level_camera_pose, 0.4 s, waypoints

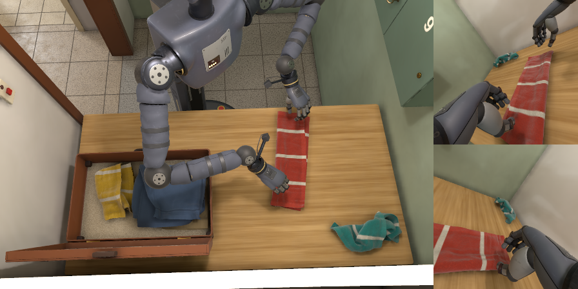R 213 1294 333, 21 98 -1, 82 -18 -55, 30, tips 15 25 124, 21 69 125, 4 69 125, -12 69 121, -27 71 110. L 300 1295 620, 4 97 -23, -57 21 79, 30, tips 15 -25 124, 21 -69 125, 4 -69 125, -13 -70 122, -28 -72 109. Base. Camera 1402, -2 94 35, 100 2 0
R553823333521598499582482445030t500500500i500500500m500500500r500500500l500500500 L575824405504597477443521579030t500500500i500500500m500500500r500500500l500500500 B500500500

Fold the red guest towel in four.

R555825350524597502554489416065t500482500i500518500m500518500r500518500l500518499 L583825388486598486479511597065t500518500i500482500m500483500r500483500l500483500
